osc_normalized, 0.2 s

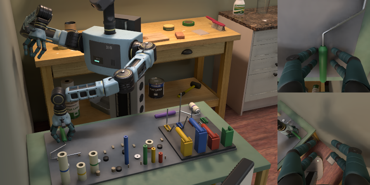R 382 -264 341, 53 -3 -85, -5 -100 0, 37, tips 19 -27 131, 19 27 131, -19 27 131, -19 -27 131. L 550 19 25, 2 -1 -100, 72 -70 2, 36, tips 18 26 131, 19 -26 131, -19 -26 131, -19 25 131. Base. Camera 1559 949 950, -79 -41 -46, -45 89 -1

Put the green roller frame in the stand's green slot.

[0.000, 0.000, 0.000, 0.000, 0.000, 0.000, 0.33, 0.000, 0.000, 0.000, 0.000, 0.000, 0.000, 0.000, 0.000, 0.000, 0.000, 0.000, 0.000, 0.000, 0.000, 0.000, 0.000, 0.000, 0.000, 0.40, 0.000, -0.013, 0.000, 0.000, 0.018, 0.000, 0.000, 0.015, 0.000, 0.000, -0.012, 0.001, 0.000, 0.000, 0.000]
